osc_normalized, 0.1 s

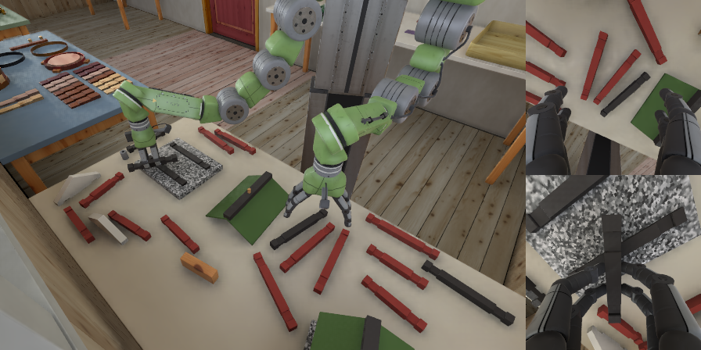R 316 -649 67, 1 0 -100, 86 52 1, 16, tips 18 -16 146, 18 16 146, -18 16 146, -18 -16 146. L 526 -75 178, 0 0 -100, 0 -100 0, 126, tips 18 74 147, 18 -74 147, -18 -74 147, -18 74 147. Base. Camera 1004 -125 756, -70 -13 -70, -19 98 0

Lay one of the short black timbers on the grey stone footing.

[-0.129, -0.002, -0.001, 0.004, 0.000, 0.200, 0.98, 0.000, 0.000, 0.000, 0.000, 0.000, 0.000, 0.000, 0.000, 0.000, 0.000, 0.000, 0.000, 0.000, 0.000, 0.000, 0.000, 0.000, 0.000, -1.00, 0.000, 0.000, 0.000, 0.000, 0.000, 0.000, 0.000, 0.000, 0.000, 0.000, 0.000, 0.000, 0.000, 0.000, 0.000]
